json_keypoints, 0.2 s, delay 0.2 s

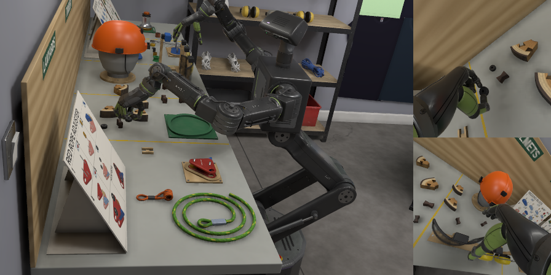R 396 -305 1080, 0 1 -100, 100 -9 0, 96, tips 15 -12 123, 21 106 124, 4 106 125, -13 107 122, -28 104 102. L 626 230 905, -1 -1 -100, -99 -11 1, 10, tips 17 -29 107, 18 -63 108, 6 -44 67, -10 -42 59, -21 -40 54. Base. Camera 570 1849 1659, -13 -89 -44, -99 9 12
{"right": {"points": [395.3, -305.8, 1200.1, 337.9, -299.5, 1080.0, 453.4, -310.2, 1080.2], "thumb": [15.0, -12.0, 123.1], "index": [21.1, 105.7, 124.2], "middle": [4.0, 106.3, 125.3], "ring": [-12.5, 106.7, 121.6], "little": [-28.1, 104.4, 102.2]}, "left": {"points": [626.9, 230.8, 1025.2, 611.3, 228.0, 905.3, 640.9, 231.2, 905.1], "thumb": [17.4, -29.0, 106.7], "index": [17.8, -63.4, 107.7], "middle": [6.1, -44.4, 66.7], "ring": [-9.7, -41.7, 59.3], "little": [-21.5, -40.5, 53.6]}, "base": [0.0, 0.0, 0.000]}

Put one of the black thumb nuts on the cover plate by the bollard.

{"right": {"points": [395.3, -305.8, 1200.0, 337.9, -299.6, 1079.8, 453.4, -310.4, 1080.1], "thumb": [14.9, -12.0, 123.1]}, "left": {"points": [583.2, 274.8, 1058.7, 573.4, 269.2, 938.8, 590.7, 279.2, 938.6], "thumb": [17.4, -36.0, 103.7], "index": [19.2, -54.1, 103.2], "middle": [6.1, -45.4, 63.6], "ring": [-9.8, -42.7, 57.3], "little": [-21.7, -41.7, 51.2]}, "base": [0.0, -0.1, 0.000]}
